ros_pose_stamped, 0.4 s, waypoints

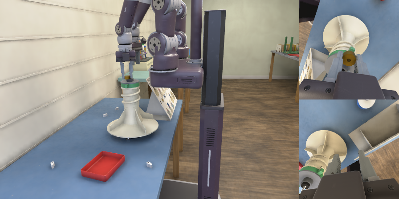R 318 -170 364, 1 0 -100, -35 -94 0, 42. L 265 100 337, -1 0 -100, 92 39 -1, 29. Base. Camera -159 1135 548, 28 -92 -29, -96 -28 -4
right_pose: {position: {x: 0.3175, y: -0.1696, z: 0.3643}, orientation: {x: 0.984, y: -0.177, z: 0.004, w: 0.002}}
right_gripper: {position: 0.0423}
left_pose: {position: {x: 0.2654, y: 0.0995, z: 0.3374}, orientation: {x: -0.552, y: -0.834, z: 0.004, w: 0.003}}
left_gripper: {position: 0.0289}
base: {forward: 0.0000, left: 0.0000, turn_left: 0.000}

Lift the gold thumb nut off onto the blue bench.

right_pose: {position: {x: 0.3037, y: -0.0982, z: 0.3660}, orientation: {x: 0.988, y: -0.157, z: 0.003, w: -0.001}}
left_pose: {position: {x: 0.2473, y: 0.1866, z: 0.2279}, orientation: {x: -0.741, y: -0.672, z: 0.003, w: 0.005}}
left_gripper: {position: 0.0193}
